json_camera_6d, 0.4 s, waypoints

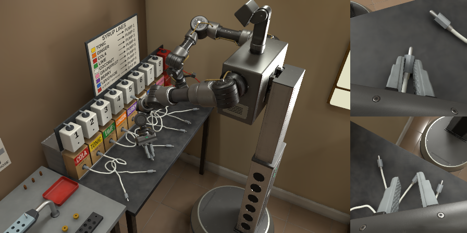R 85 -124 1912, 41 65 64, 22 61 -76, 29. L -136 217 1777, 27 96 8, -88 28 -38, 17. Camera 1295, 1 -78 -62
{"right": {"position": [0.085, -0.124, 1.912], "rotation": [0.885, -0.453, -0.105, 0.220, 0.607, -0.764], "gripper": 0.029}, "left": {"position": [-0.136, 0.217, 1.777], "rotation": [0.384, -0.034, -0.923, -0.883, 0.280, -0.378], "gripper": 0.017}}

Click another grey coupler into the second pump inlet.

{"right": {"position": [0.088, -0.135, 1.940], "rotation": [0.876, -0.466, -0.120, 0.220, 0.609, -0.762], "gripper": 0.029}, "left": {"position": [-0.151, 0.132, 1.717], "rotation": [0.055, 0.072, -0.996, -0.998, 0.029, -0.053], "gripper": 0.000}}
